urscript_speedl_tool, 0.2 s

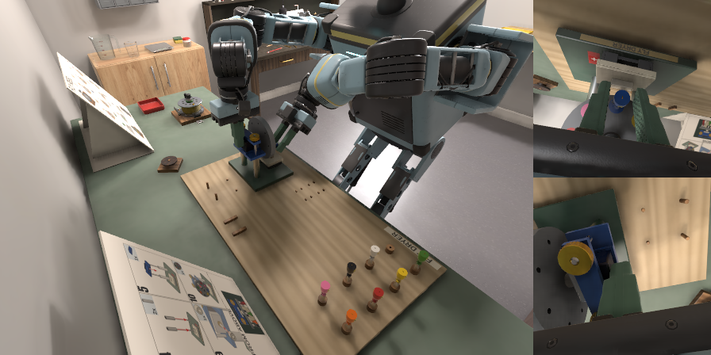R -85 387 615, 0 100 0, -83 0 -56, 0. L 17 446 684, -59 71 -39, 56 0 -83, 26. Base. Camera 522, -2 64 77, 100 3 0

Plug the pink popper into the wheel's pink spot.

speedl(in_tool([0.000, 0.000, 0.000, 0.00, 0.00, 0.00]), a=5) # right
rq_move(255) # right
speedl(in_tool([0.011, -0.003, -0.103, -0.03, 0.00, 0.03]), a=5) # left
rq_move(194) # left
set_base([0.000, 0.000, 0.00])
